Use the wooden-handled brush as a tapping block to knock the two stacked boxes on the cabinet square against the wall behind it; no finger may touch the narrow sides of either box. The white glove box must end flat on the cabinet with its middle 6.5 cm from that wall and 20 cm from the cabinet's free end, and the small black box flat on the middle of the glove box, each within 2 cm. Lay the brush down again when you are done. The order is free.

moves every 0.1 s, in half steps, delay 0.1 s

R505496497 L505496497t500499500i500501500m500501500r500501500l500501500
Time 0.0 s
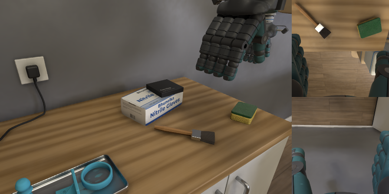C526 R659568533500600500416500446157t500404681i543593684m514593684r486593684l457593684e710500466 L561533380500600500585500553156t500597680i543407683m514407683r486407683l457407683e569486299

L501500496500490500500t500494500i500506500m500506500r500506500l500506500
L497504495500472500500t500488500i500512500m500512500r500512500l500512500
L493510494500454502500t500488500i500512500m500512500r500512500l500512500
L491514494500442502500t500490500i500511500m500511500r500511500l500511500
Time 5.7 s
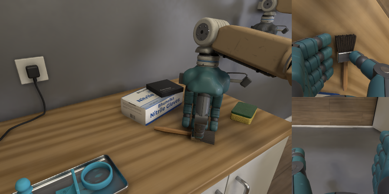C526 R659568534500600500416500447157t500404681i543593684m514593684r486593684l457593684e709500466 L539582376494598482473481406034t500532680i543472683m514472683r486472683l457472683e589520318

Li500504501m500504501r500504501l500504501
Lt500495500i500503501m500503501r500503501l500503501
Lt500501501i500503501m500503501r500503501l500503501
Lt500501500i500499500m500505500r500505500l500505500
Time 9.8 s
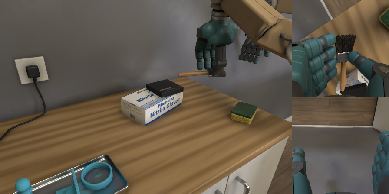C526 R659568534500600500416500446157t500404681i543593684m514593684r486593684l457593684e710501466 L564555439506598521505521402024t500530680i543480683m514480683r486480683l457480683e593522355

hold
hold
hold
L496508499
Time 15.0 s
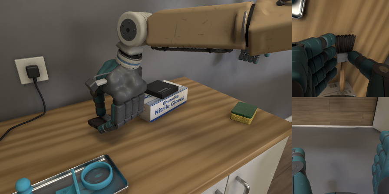C526 R659568533500600500416500446157t500404681i543593684m514593684r486593684l457593684e710500466 L474572380465592517425462553024t500530680i543480683m514480683r486480683l457480683e569499325

L538498565500504492500
L538496563500504492500
L538498561501504494500
L538498561501506494500
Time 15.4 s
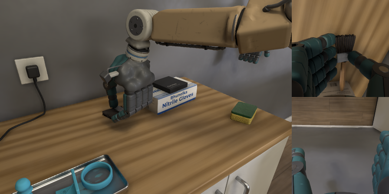C526 R659568534500600500416500446157t500404681i543593684m514593684r486593684l457593684e710501466 L481573394471594518424466555024t500530680i543480683m514480683r486480683l457480683e570502333

L539498559499506494500
L532496554501504494500
L525496538501502496500
L504494511
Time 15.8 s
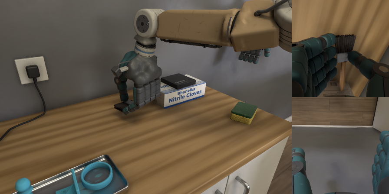C526 R659568534500600500416500446157t500404681i543593684m514593684r486593684l457593684e710501466 L488573405475595518425469558024t500530680i543480683m514480683r486480683l457480683e571503341

L488490487500500498500
L492472472503492495500
L507454465504482491500
L525434458503474486500
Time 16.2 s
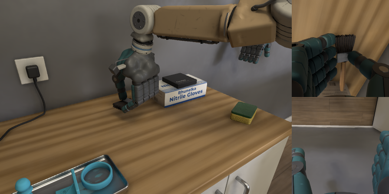C526 R659568533500600500416500446157t500404681i543593684m514593684r486593684l457593684e710501466 L486569401478596518420471553024t500530680i543480683m514480683r486480683l457480683e569500338

L542424456504466482500
L565434464504462480500
L584456477502460478500
L598478492498460479500
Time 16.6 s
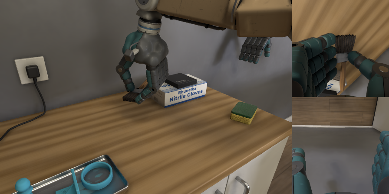C526 R659568533500600500416500446157t500404681i543593684m514593684r486593684l457593684e710500466 L499557394486598516406482528024t500530680i543480683m514480683r486480683l457480683e568498324

L604492501498462479500
L607498504498462479500
L607500504498464481500
L607500504498464481500
